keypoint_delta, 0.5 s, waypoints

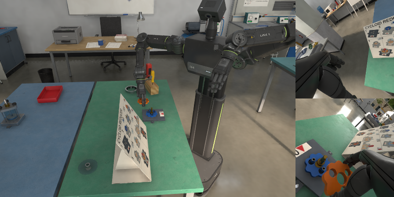R -31 742 1220, -1 100 0, 12 0 -99, 71, tips 13 0 105, 20 83 106, 5 84 105, -9 36 47, -18 35 43. L 295 397 779, 0 100 0, 66 0 75, 81, tips 13 10 103, 18 -89 104, 3 -90 105, -11 -90 102, -24 -88 86. Base. Camera 854, 0 51 86, 100 0 0

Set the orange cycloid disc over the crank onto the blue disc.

R559522461481501479521501521t500510501i499495501m500496500r500500500l501500501 L500500500500500500500500500 B500500500
